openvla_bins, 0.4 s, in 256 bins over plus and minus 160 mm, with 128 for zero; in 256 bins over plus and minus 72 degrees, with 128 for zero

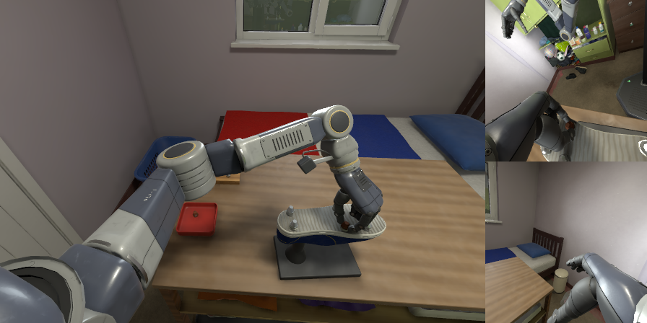R 565 216 149, 15 23 96, 87 -49 -2, 96, tips 15 -12 123, 21 106 124, 4 106 125, -13 107 122, -28 104 102. L 241 143 524, 1 78 63, -64 -48 60, 4, tips 15 -31 124, 16 -58 125, 6 -44 68, -10 -40 60, -21 -40 54. Base. Head 22 39. Camera 636, 0 -78 -63

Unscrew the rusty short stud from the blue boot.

128 128 128 128 128 128 255 128 128 128 128 128 128 128 128 128 128 128 128 128 128 128 128 127 129 128 91 99 0 128 129 129 128 127 129 128 128 126 128 128 127 128 127 126 128 128 128 128 128
